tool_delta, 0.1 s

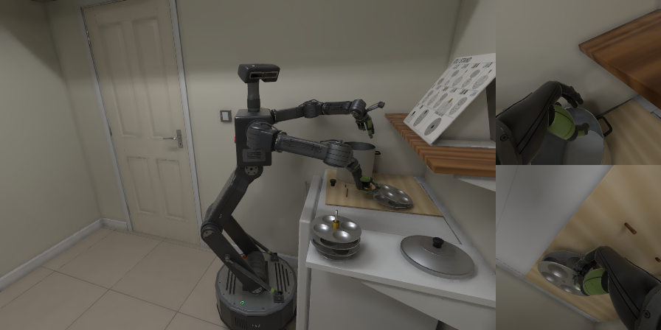R 596 522 1076, 93 25 -26, -25 97 6, 0, tips 15 47 122, 23 59 124, 5 58 124, -10 41 61, -21 39 55. L 660 325 1336, 38 93 1, -40 18 -90, 39, tips 15 -20 125, 24 -74 126, 6 -74 126, -10 -40 66, -21 -39 60. Base. Camera 1450, -1 34 94, 100 4 0

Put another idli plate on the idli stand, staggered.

R500488496513500500500t503522489i498489496m500489494r500500498l501501498 L500500500500500500501t500500500i500499500r500500500l500500499 B500500500
